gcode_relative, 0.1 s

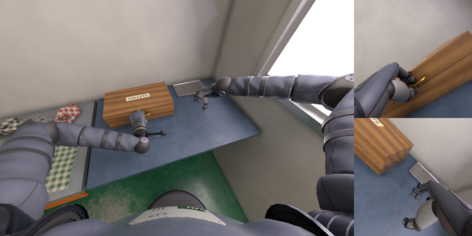R 624 -139 93, 0 0 -100, 90 44 0, 57, tips 15 11 124, 24 83 125, 6 83 125, -10 41 66, -21 39 59. L 553 198 69, 68 22 -70, -67 -22 -71, 0, tips 15 -43 124, 24 -52 125, 6 -51 124, -10 -43 56, -22 -42 51. Base. Head 0 52. Camera 126 0 593, 62 0 -78, 0 -100 0

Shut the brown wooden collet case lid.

T1 G91 G1 X0.0 Y0.0 Z0.0 A0.0 B0.0 C0.0 S56.4
T2 M100 (thumb) 1.0 2.1 0.0
T2 M100 (index) 0.0 -3.1 0.1
T2 M100 (middle) 0.0 -3.1 0.0
